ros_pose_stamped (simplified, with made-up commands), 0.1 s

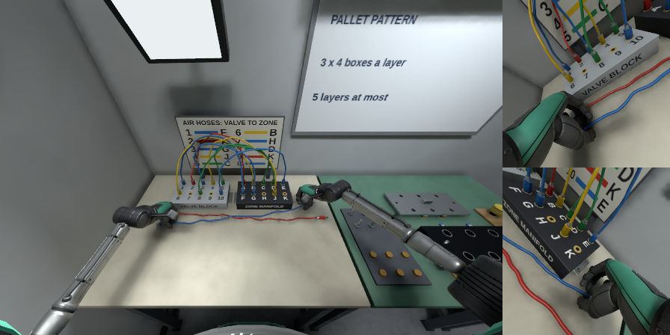R 540 -227 14, -2 2 -100, 95 31 -1, 18, tips 15 30 124, 24 63 125, 6 62 125, -10 40 66, -22 39 60. L 455 318 15, -1 -3 -100, -100 -5 1, 18, tips 15 -30 124, 24 -63 125, 6 -62 125, -10 -40 66, -21 -39 60. Base. Head 0 40. Camera 88 0 617, 76 0 -65, 0 -100 0
right_pose: {position: {x: 0.5399, y: -0.2265, z: 0.0143}, orientation: {x: -0.587, y: -0.810, z: -0.004, w: 0.015}}
right_gripper: {position: 0.0177}
right_thumb: {thumb_x: 0.0150, thumb_y: 0.0302, thumb_z: 0.1241}
right_index: {index_x: 0.0237, index_y: 0.0632, index_z: 0.1250}
right_middle: {middle_x: 0.0064, middle_y: 0.0625, middle_z: 0.1247}
right_ring: {ring_x: -0.0100, ring_y: 0.0399, ring_z: 0.0659}
right_little: {little_x: -0.0215, little_y: 0.0388, little_z: 0.0598}
left_pose: {position: {x: 0.4545, y: 0.3181, z: 0.0145}, orientation: {x: 0.725, y: -0.688, z: 0.008, w: 0.013}}
left_gripper: {position: 0.0180}
left_thumb: {thumb_x: 0.0150, thumb_y: -0.0297, thumb_z: 0.1245}
left_index: {index_x: 0.0238, index_y: -0.0630, index_z: 0.1253}
left_middle: {middle_x: 0.0062, middle_y: -0.0623, middle_z: 0.1250}
left_ring: {ring_x: -0.0098, ring_y: -0.0404, ring_z: 0.0659}
left_little: {little_x: -0.0212, little_y: -0.0386, little_z: 0.0596}
base: {forward: 0.0000, left: 0.0000, turn_left: 0.000}
head: {pan: 0.001, tilt: 0.699}

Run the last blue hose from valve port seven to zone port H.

right_pose: {position: {x: 0.5396, y: -0.2268, z: 0.0103}, orientation: {x: -0.587, y: -0.809, z: -0.001, w: 0.018}}
right_gripper: {position: 0.0108}
right_thumb: {thumb_x: 0.0150, thumb_y: 0.0351, thumb_z: 0.1241}
right_index: {index_x: 0.0237, index_y: 0.0591, index_z: 0.1250}
right_middle: {middle_x: 0.0064, middle_y: 0.0585, middle_z: 0.1247}
right_ring: {ring_x: -0.0100, ring_y: 0.0393, ring_z: 0.0658}
right_little: {little_x: -0.0213, little_y: 0.0388, little_z: 0.0599}
left_pose: {position: {x: 0.4548, y: 0.3181, z: 0.0100}, orientation: {x: 0.725, y: -0.688, z: 0.008, w: 0.013}}
left_gripper: {position: 0.0098}
left_thumb: {thumb_x: 0.0150, thumb_y: -0.0357, thumb_z: 0.1245}
left_index: {index_x: 0.0238, index_y: -0.0580, index_z: 0.1253}
left_middle: {middle_x: 0.0062, middle_y: -0.0583, middle_z: 0.1250}
left_ring: {ring_x: -0.0098, ring_y: -0.0404, ring_z: 0.0654}
left_little: {little_x: -0.0210, little_y: -0.0386, little_z: 0.0595}
